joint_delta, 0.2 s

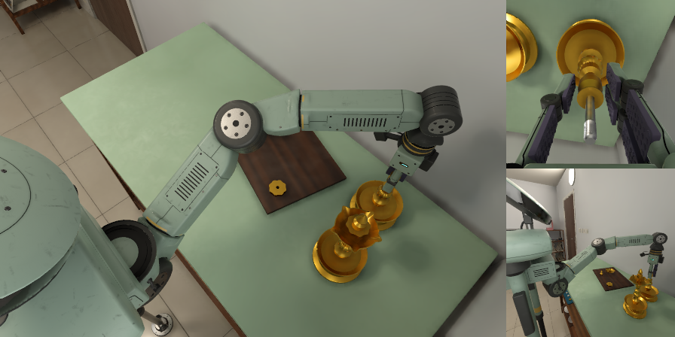R joints -12 119 96 61 62 98 -152, 799 -214 169, 0 0 -100, 98 22 0, 35. Torso joints 619. Base. Camera 278 -312 901, 34 40 -85, 75 -66 -1

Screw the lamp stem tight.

R500500500500500500500465 B500500500
